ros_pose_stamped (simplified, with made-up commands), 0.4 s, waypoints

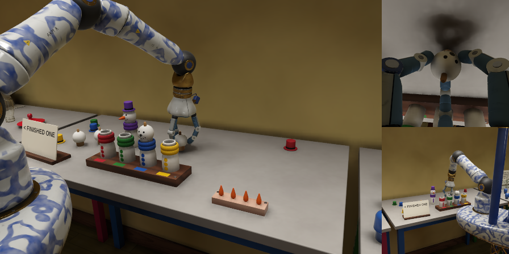R 548 -284 45, 6 10 -99, -84 -54 -10, 42, tips 0 -28 146, 25 15 147, -26 15 146. Base. Camera -375 -398 392, 95 8 -31, 7 -100 -4
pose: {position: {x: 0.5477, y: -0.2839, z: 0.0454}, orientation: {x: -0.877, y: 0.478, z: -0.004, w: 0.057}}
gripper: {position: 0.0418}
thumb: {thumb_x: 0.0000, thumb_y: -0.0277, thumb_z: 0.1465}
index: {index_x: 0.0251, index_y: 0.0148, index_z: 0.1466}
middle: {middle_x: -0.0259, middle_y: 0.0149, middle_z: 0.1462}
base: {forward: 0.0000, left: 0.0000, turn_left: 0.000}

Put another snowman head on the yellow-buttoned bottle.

pose: {position: {x: 0.5478, y: -0.2839, z: 0.0559}, orientation: {x: -0.877, y: 0.478, z: -0.004, w: 0.058}}
gripper: {position: 0.0243}
thumb: {thumb_x: 0.0000, thumb_y: -0.0074, thumb_z: 0.1373}
index: {index_x: -0.0024, index_y: -0.0016, index_z: 0.1314}
middle: {middle_x: 0.0016, middle_y: -0.0004, middle_z: 0.1321}
base: {forward: 0.0000, left: 0.0002, turn_left: 0.000}
